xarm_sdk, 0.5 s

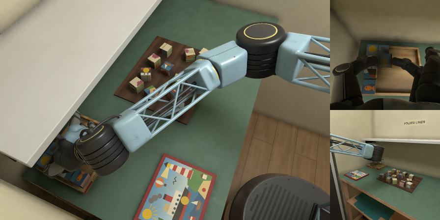R 883 401 93, 70 11 -71, 17 -98 2, 32, tips 0 -29 157, 30 111 168, 0 26 160, -30 110 168. Camera 482 459 738, 29 -45 -84, -83 -56 1
arm.set_servo_cartesian([883.4, 401.0, 93.0, 178.3, -45.1, 11.1])
arm.set_gripper_position(179)
arm.move_thumb(0.0, -29.2, 157.4)
arm.move_index(30.3, 110.6, 168.0)
arm.move_middle(0.0, 26.2, 159.5)
arm.move_ring(-30.3, 109.8, 167.7)

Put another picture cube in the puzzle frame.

arm.set_servo_cartesian([886.3, 405.1, 57.2, 178.2, -45.2, 11.1])
arm.set_gripper_position(160)
arm.move_thumb(0.0, -27.8, 156.8)
arm.move_middle(0.0, 24.1, 158.8)
arm.move_ring(-30.3, 109.5, 167.9)
